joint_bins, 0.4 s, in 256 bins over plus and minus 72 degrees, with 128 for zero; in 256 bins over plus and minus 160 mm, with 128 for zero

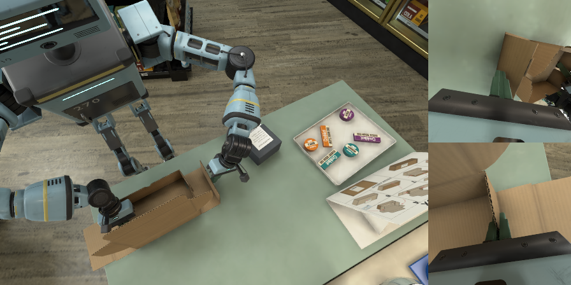R joints 123 25 -125 107 -129 59 -79, 547 -119 803, 49 -1 -87, -2 -100 0, 2. L joints 99 53 -85 90 -75 64 -151, 534 235 826, 0 -50 -87, -1 -87 50, 0. Torso joints 401. Base. Camera 833 140 1703, -44 17 -88, 48 88 -7

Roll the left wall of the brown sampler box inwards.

127 128 128 128 128 128 128 0 132 127 126 130 129 128 131 0 129 128 128 128
